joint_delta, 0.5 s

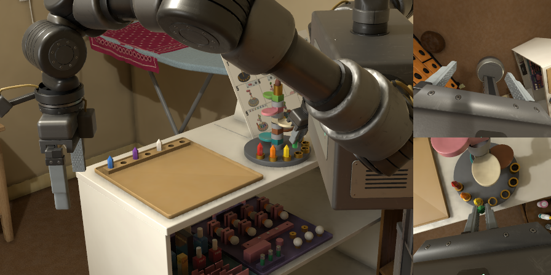R joints 80 129 -135 126 -12 -36 -67, 106 -640 874, 29 -38 -88, -80 -60 0, 14. L joints 136 26 -129 91 -74 40 146, 548 284 1221, 0 0 -100, 0 -100 0, 110. Torso joints 794. Camera 310 1188 1688, 3 -91 -40, -100 -2 -3

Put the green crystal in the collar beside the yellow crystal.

R536496461480512498480486 L499501500502501498502500 T501
